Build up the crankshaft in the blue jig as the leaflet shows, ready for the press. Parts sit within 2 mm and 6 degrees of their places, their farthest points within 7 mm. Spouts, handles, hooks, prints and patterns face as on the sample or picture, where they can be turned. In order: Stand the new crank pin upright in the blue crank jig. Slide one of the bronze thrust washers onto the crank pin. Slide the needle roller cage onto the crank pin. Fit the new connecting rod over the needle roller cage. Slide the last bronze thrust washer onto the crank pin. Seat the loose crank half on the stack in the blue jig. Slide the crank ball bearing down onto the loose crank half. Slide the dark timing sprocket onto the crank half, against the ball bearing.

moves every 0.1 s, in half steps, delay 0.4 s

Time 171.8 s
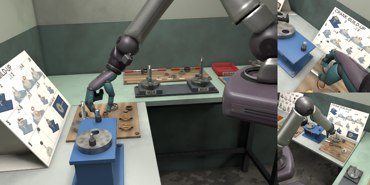C524 R465602448505598481403500476027t515526624i524568625m507568625r490540566l479539560e543483469

hold
hold
hold
hold
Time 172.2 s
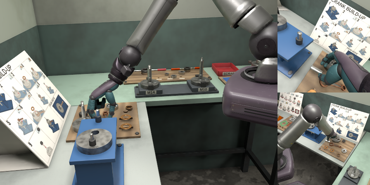C524 R465610450504598479401500483027t515526624i524568625m507568625r490540566l479539560e541489479

R502508496500502500500
R504520492500504500500
R505534490500506500500
R504538492
R504534496
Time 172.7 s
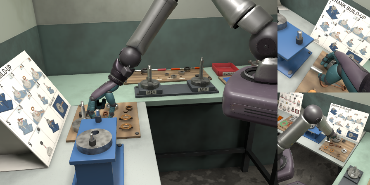C524 R465611450503598479401500483027t515526624i524568625m507568625r490540566l479539560e541490479

R502524498t500504500i500496500m500495500
R502514500
R502506500t500504500i500496500m500495500
Rt500503500i500496500m499500500
